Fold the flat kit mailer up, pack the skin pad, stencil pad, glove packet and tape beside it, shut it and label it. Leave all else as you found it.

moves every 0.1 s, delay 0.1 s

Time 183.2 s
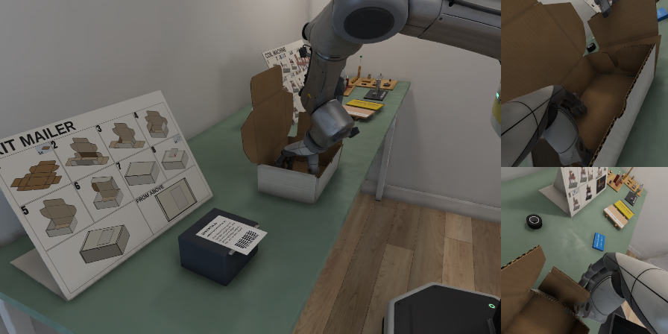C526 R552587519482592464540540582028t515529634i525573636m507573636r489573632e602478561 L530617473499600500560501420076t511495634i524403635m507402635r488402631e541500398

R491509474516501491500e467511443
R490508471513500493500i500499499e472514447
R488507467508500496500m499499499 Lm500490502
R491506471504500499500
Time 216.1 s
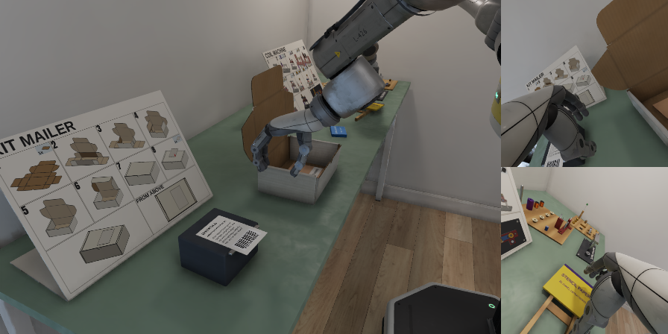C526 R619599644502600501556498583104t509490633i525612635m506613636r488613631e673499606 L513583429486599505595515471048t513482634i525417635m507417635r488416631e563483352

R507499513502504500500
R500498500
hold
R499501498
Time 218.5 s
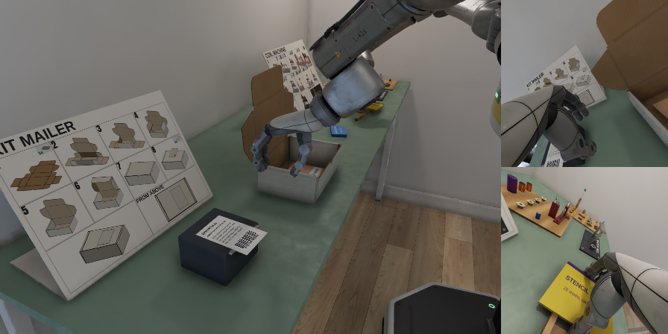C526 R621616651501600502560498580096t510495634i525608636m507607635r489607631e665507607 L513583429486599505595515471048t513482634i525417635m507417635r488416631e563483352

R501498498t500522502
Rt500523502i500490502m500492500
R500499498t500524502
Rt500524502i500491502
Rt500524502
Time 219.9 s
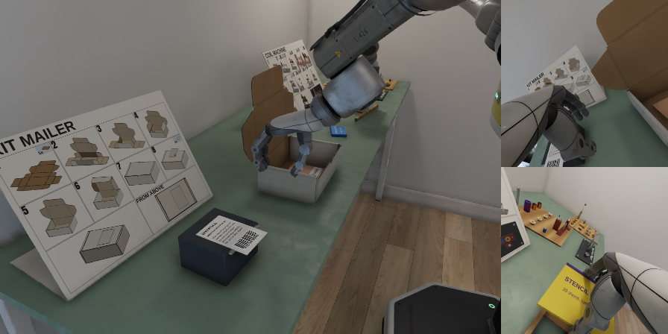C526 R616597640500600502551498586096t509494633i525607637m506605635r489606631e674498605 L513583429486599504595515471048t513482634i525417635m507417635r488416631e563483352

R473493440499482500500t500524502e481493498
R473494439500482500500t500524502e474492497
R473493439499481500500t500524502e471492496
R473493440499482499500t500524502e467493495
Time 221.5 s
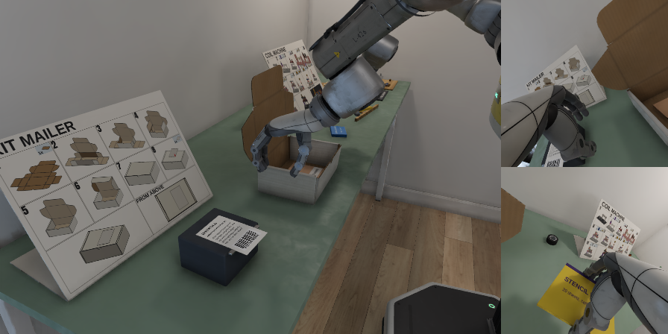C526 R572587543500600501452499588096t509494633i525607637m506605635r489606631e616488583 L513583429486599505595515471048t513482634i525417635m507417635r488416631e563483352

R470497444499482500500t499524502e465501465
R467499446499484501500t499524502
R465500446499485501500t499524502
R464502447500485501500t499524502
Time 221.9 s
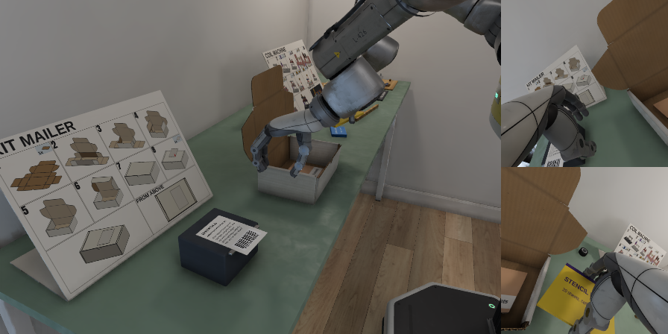C526 R559586520500600501432499573096t509494633i525606637m506605635r489606631e602488567 L513583428486599505595515471048t513482634i525417635m507417635r488416631e563483352

R463503448500485502500t499524502
R463504449499485502500t499524502r501496501
R463503449499485501500t499524502
R462503449499485501500t499524502i499492502
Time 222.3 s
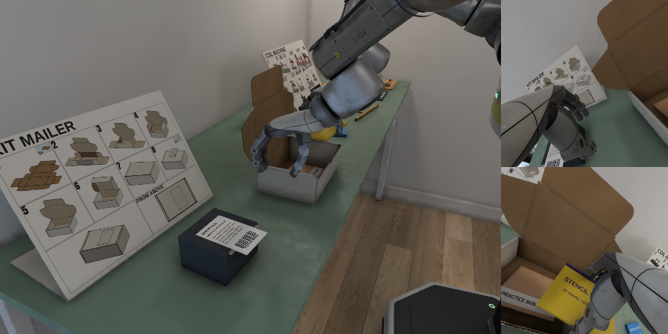C526 R544588498499600501418498557096t509494633i525606637m506605635r489606631e590492552 L513583428486599505595515471048t513482634i525417635m507417635r488416631e563483352

R470502460499488502500t499524502r500497500
R485500481t499524502
Rt498523502
R501498503t498523502r500496501
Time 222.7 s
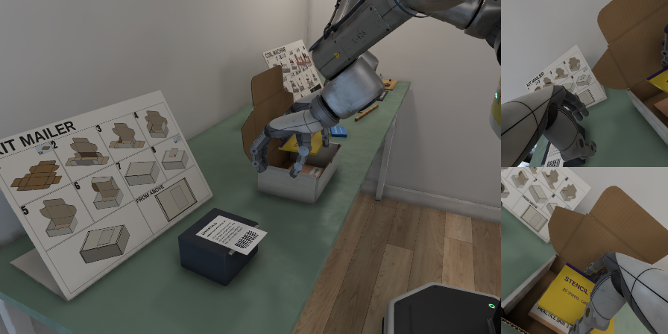C526 R533590481499600501410498543096t509494634i525607637m506606635r489606631e584496540 L512583428486599505595515471048t513482634i525417635m507417635r488416631e563483352

Rt498523502r500495501
Rt498523502r500496501
Rt498523502
R501500502t498523502
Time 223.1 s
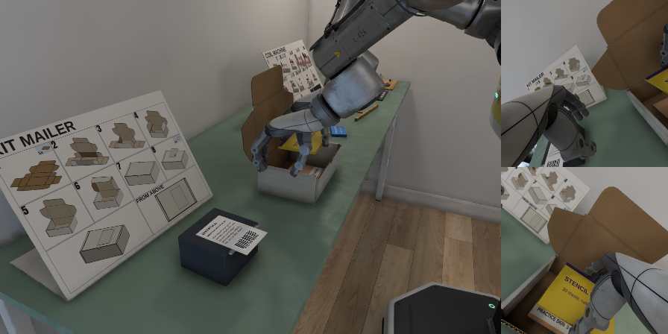C526 R533589482498600500410498544096t509494634i525607637m506605635r489606631e584496541 L513583429486599505595515471048t513482634i525417635m507417635r488416631e563483352

Rt498523502r500497500
Rt498523502
Rt498523502
Rt498523502r500496501
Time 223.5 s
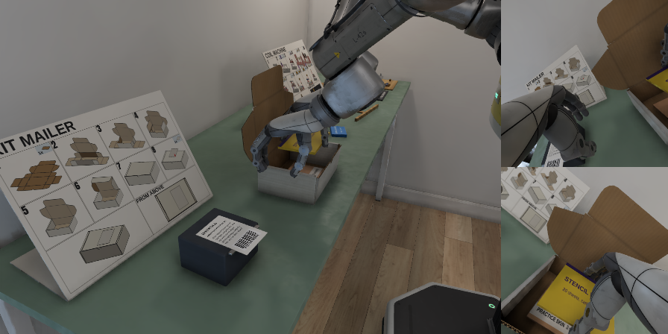C526 R532590482498600500410498544096t509494634i525607637m506605635r489606631e584496541 L513583428486599505595515471048t513482634i525417635m507417635r488416631e563483352

R501501501t498523502
R501515502501499500500t498523502
R500530503501499499500t498523502m501493501r500497500e493519494
R500539503t498523502
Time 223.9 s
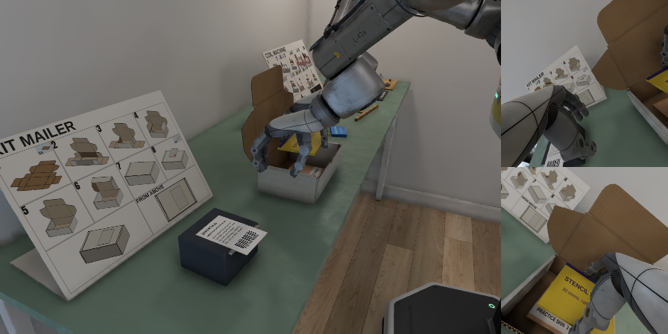C526 R532592482498600501410498543096t509494634i525607637m506605635r489606632e584498541 L513583428486599505595515471048t513482634i525417635m507417635r488416631e563483352

R499539502t498523502
R501536501t498523502i500492502m500492500r500496501
R501530501t498523502
R502525501t498523502
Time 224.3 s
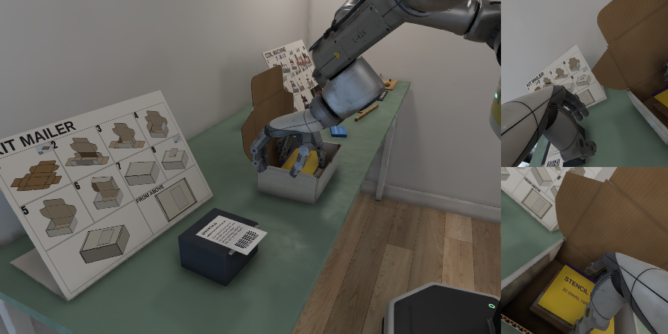C526 R532608483499600501410499543096t509494634i525607637m507606636r489606631e581508538 L512583428486599505595515471048t513482634i525417635m507417635r488416631e563483352

R502519501t498523502r500497500
R502510501t498523502
Rt498517502i499494501m500494500r500498500
R501499501t499506501i500498501m500498500r500499500
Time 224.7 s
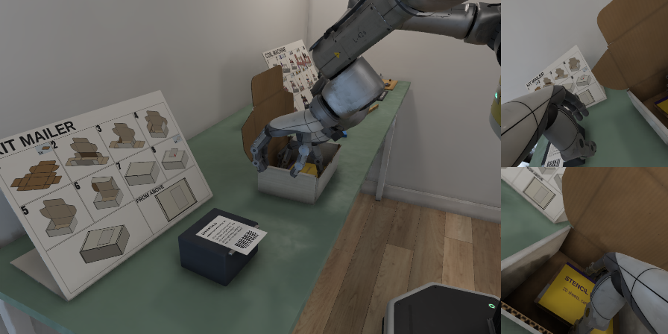C526 R532616483499600501410498543096t509494634i525607637m507605636r489606631e580514537 L513583428486599505595515471048t513482634i525417635m507417635r488416631e563483352

Rt500499500i500499500m500501500r500500501
Rr500501500
Rm500501500
Rt500501501i500501500m500502500r500502500
Rt500500501m500503500r500503500
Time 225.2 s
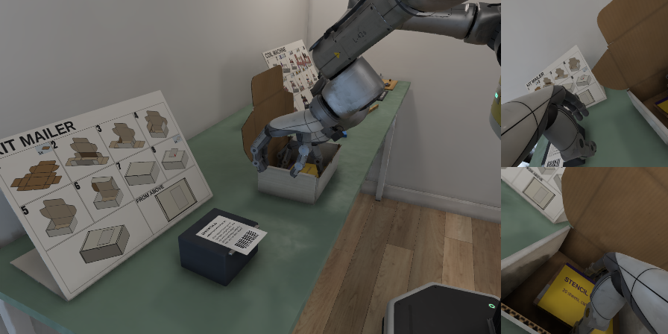C526 R532616483498600501410498543100t509490633i525605637m507606636r489607631e580514537 L513583428486599505595515471048t513482634i525417635m507417635r488416631e563483352

hold
hold
Rr500501500
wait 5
Rt500501500
Rt500502500
hold
Rt500502500
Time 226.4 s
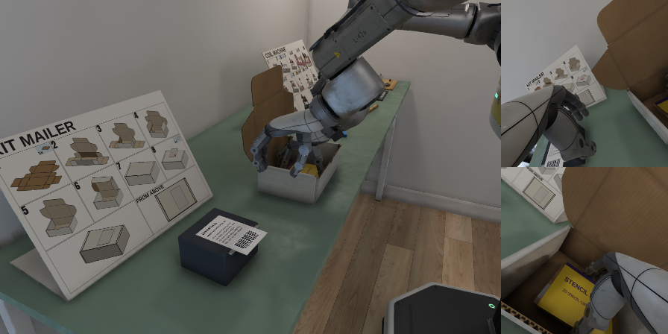C526 R532616483499600501410498543102t509491633i525607637m507609636r489610632e580514537 L513583428486599505595515471048t513482634i525417635m507417635r488416631e563483352

Rt500502500
Rt500503501i500499500
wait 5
Ri500498500
hold
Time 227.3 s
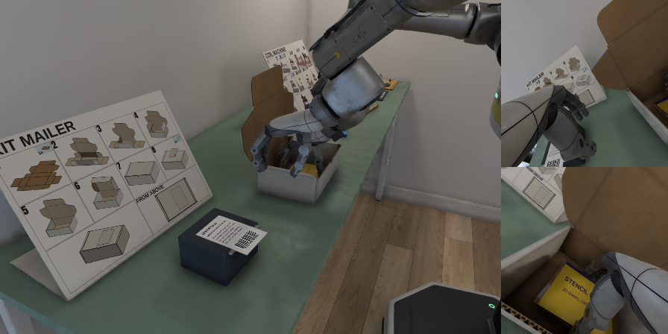C526 R532616483499600501410498543100t509492633i525607636m507609636r489610632e580514537 L513583428486599505595515471048t513482634i525417635m507417635r488416631e563483352

hold
Ri500498500
Ri500496501
Ri500493502
Ri499491502
Ri499490502
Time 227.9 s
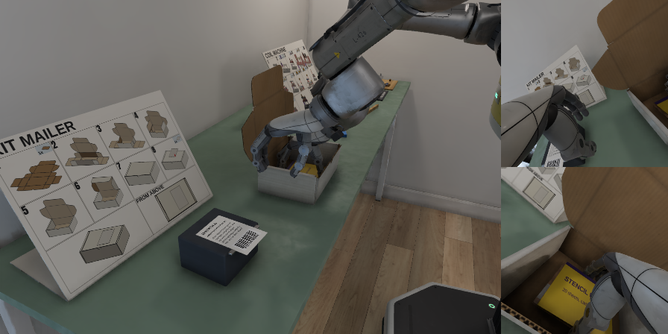C526 R532616483499600501410498543100t509492633i526606636m507609636r489610632e580514537 L513583428486599505595515471048t513482634i525417635m507417635r488416631e563483352

Ri499489502
Ri499489502
hold
Ri499490501
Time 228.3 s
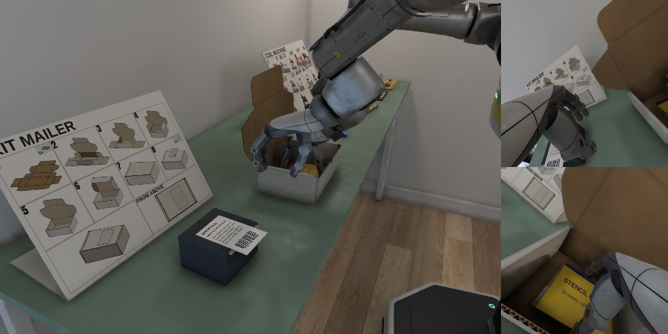C526 R532616483498600501410498543100t509489632i525602638m507609636r489610632e580514537 L513583428486599505595515471048t513482634i525417635m507417635r488416631e563483352

hold
Rt501506501
hold
Ri499491501
hold
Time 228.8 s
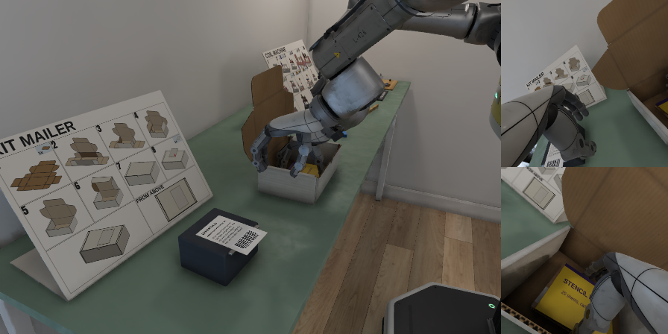C526 R532616483498600501410498543100t509489632i525601638m507609636r489610632e580514537 L513583428486599505595515471048t513482634i525417635m507417635r488416631e563483352

hold
hold
hold
hold
hold
hold
hold
hold
hold
hold
hold
R502499500
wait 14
Ri498490501
hold
hold
hold
Ri500490501
hold
hold
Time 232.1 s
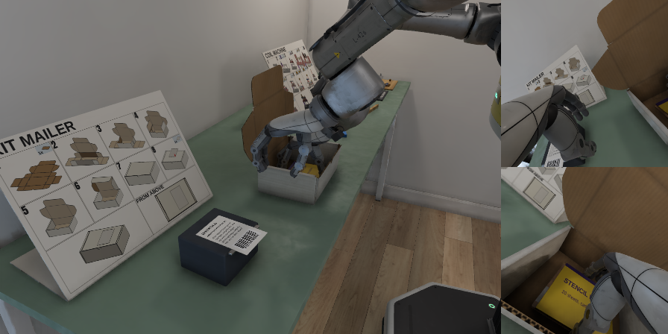C526 R532616483499600501410498543100t509489632i524601637m507609636r489610632e580514537 L513583428486599505595515471048t513482634i525417635m507417635r488416631e563483352

Ri499491501
hold
hold
hold
Ri500491501
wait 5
Ri499491501
hold
hold
hold
hold
Ri498491501
hold
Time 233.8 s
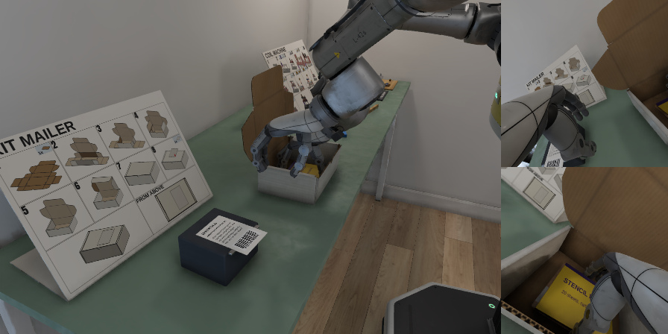C526 R532616483499600501410498543100t509490632i525601637m507609636r489610632e580514537 L513583428486599505595515471048t513482634i525417635m507417635r488416631e563483352

hold
hold
hold
Ri500491501
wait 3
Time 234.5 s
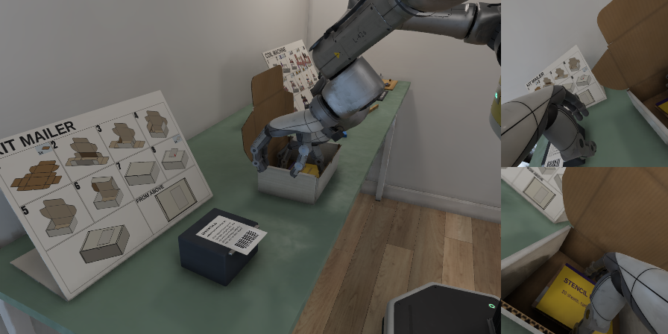C526 R532616483499600501410498543100t509490632i525601637m507609636r489610632e580514537 L513583428486599505595515471048t513482634i525417635m507417635r488416631e563483352

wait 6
R500498501
R498497502
hold
hold
hold
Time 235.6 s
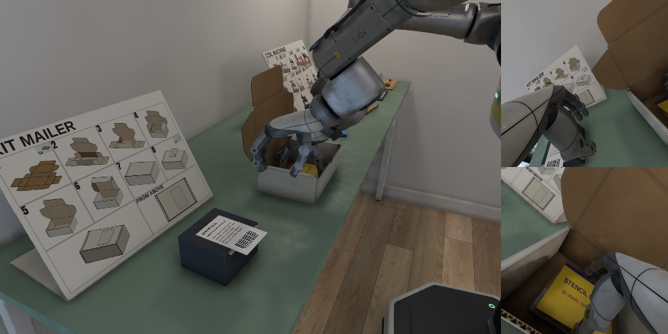C526 R531616483499600501410498543100t509490632i525601637m507609636r489610632e580514537 L513583428486599505595515471048t513482634i525417635m507417635r488416631e563483352

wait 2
Rt501508503m500497500r500497500
hold
Rt501508502m500499500r500499500
Rt501506501m500503500r500502500
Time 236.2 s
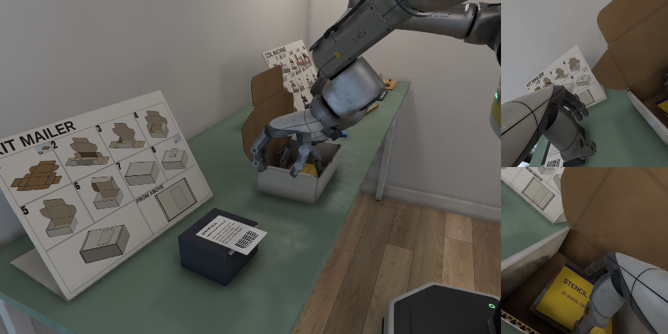C526 R531616483499600501410498543099t509489633i525600637m507607636r489608632e580514537 L513583428486599505595515471048t513482634i525417635m507417635r488416631e563483352

hold
hold
hold
Ri499492501
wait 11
Ri500492501
hold
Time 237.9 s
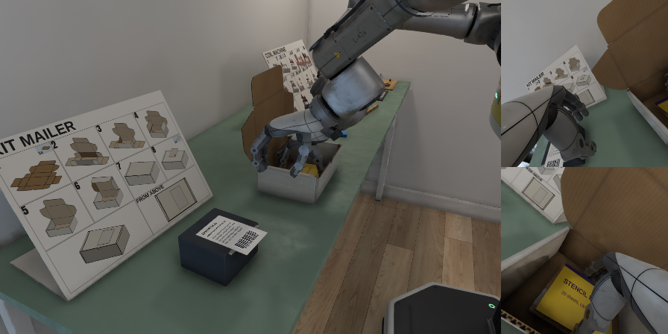C526 R531616483499600501410498543101t509488632i525600638m507610636r489610632e580514537 L513583428486599505595515471048t513482634i525417635m507417635r488416631e563483352

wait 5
Ri499493501
hold
Ri498492501
hold
hold
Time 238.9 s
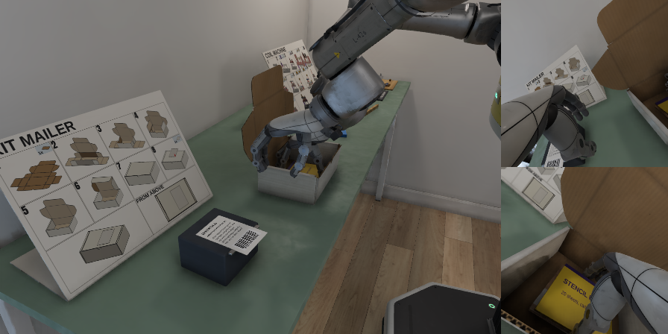C526 R531616483499600501410498543101t509488632i524600638m507610636r489610632e580514537 L513583428486599505595515471048t513482634i525417635m507417635r488416631e563483352

hold
hold
hold
Ri500492501
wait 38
Rt500502501i500510498m500503499r500504500
Ri500515496
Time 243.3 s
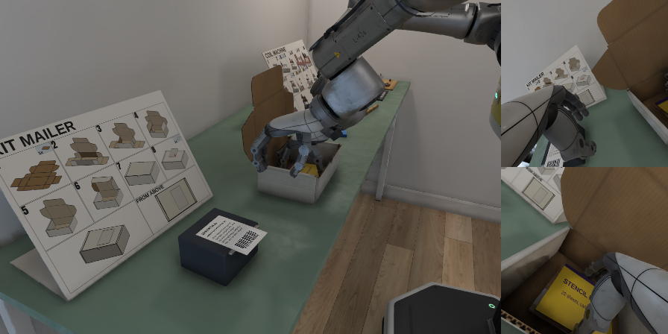C526 R531616483499600501410498543101t509488632i525600638m507610636r489610632e580514537 L513583428486599505595515471048t513482634i525417635m507417635r488416631e563483352

Rt500503501i500515495r500502500
Ri500506498
Ri500499500m499501500
Ri500497501m499501500
